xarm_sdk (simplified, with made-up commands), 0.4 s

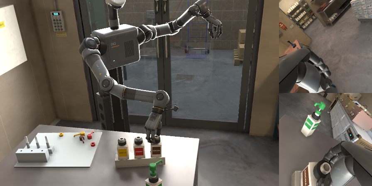R 683 -182 1022, 1 0 -100, 33 -95 0, 35, tips 16 20 123, 26 74 125, 6 70 124, -14 43 56. L 426 538 1379, 0 0 -100, -90 -44 0, 5, tips 17 -36 124, 24 -57 125, 6 -57 125, -13 -40 67. Base. Camera 1709 -929 1906, -75 49 -43, 57 82 -7
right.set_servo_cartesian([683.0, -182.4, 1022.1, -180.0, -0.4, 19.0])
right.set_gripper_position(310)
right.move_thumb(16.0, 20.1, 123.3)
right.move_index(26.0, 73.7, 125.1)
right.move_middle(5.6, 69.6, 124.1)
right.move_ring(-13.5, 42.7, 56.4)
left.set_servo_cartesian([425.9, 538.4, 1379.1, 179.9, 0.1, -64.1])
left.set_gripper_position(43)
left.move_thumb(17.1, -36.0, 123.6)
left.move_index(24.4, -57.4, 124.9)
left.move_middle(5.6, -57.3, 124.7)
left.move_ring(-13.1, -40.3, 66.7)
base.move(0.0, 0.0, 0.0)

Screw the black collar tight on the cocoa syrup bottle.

right.set_servo_cartesian([683.7, -183.8, 1020.9, -179.9, -0.4, 30.3])
right.set_gripper_position(354)
right.move_thumb(15.7, 17.0, 123.4)
right.move_index(26.0, 76.6, 125.1)
right.move_middle(5.6, 72.9, 124.3)
right.move_ring(-13.4, 42.3, 56.7)
left.set_servo_cartesian([426.6, 538.1, 1379.1, 179.9, 0.3, -64.1])
left.move_thumb(17.2, -36.0, 123.6)
left.move_index(24.4, -56.9, 124.8)
left.move_middle(5.6, -57.7, 124.9)
left.move_ring(-13.1, -40.6, 67.0)
